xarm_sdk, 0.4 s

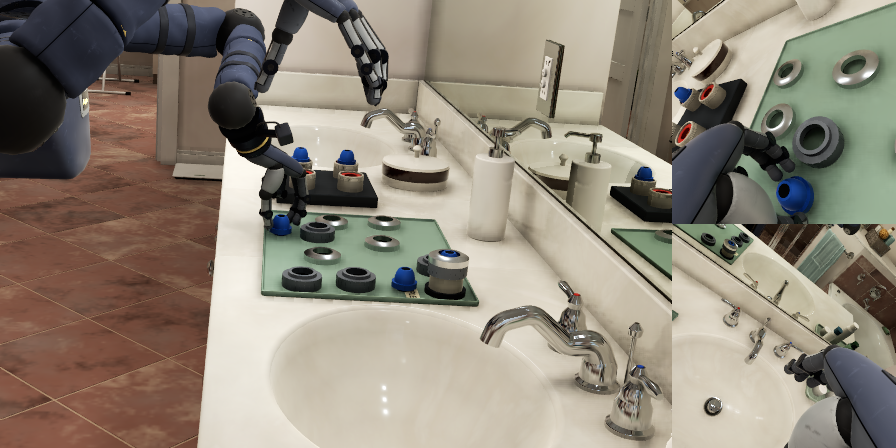R 391 -420 335, 0 0 -100, 98 -20 0, 96, tips 15 -12 123, 21 106 124, 4 106 125, -13 107 122, -28 104 102. L 440 84 32, 0 0 -100, -83 -56 0, 38, tips 15 -20 125, 24 -73 125, 6 -73 126, -10 -40 66, -21 -39 59. Base. Camera 202 -1426 497, 21 93 -29, 98 -19 8
right.set_servo_cartesian([390.8, -419.6, 335.3, -179.8, 0.0, 78.6])
right.set_gripper_position(850)
right.move_thumb(15.0, -12.0, 123.1)
right.move_index(21.1, 105.7, 124.2)
right.move_middle(4.0, 106.3, 125.3)
right.move_ring(-12.5, 106.7, 121.6)
right.move_little(-28.1, 104.4, 102.2)
left.set_servo_cartesian([439.7, 84.2, 31.5, -179.9, 0.1, -55.6])
left.set_gripper_position(338)
left.move_thumb(14.8, -20.2, 124.7)
left.move_index(24.1, -73.5, 125.3)
left.move_middle(5.9, -73.4, 125.5)
left.move_ring(-9.8, -40.2, 66.0)
left.move_little(-21.0, -38.7, 59.3)
base.move(0.0, 0.0, 0.0)

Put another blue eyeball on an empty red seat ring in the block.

right.set_servo_cartesian([390.6, -419.8, 335.0, -179.8, 0.0, 78.6])
left.set_servo_cartesian([439.3, 84.5, 29.6, -179.9, 0.2, -55.6])
left.set_gripper_position(340)
left.move_thumb(15.0, -19.5, 124.6)
left.move_index(24.0, -73.5, 125.3)
left.move_middle(5.9, -73.9, 125.6)
left.move_ring(-9.9, -40.2, 66.1)
left.move_little(-20.7, -38.7, 59.4)
base.move(-0.1, 0.0, 0.0)
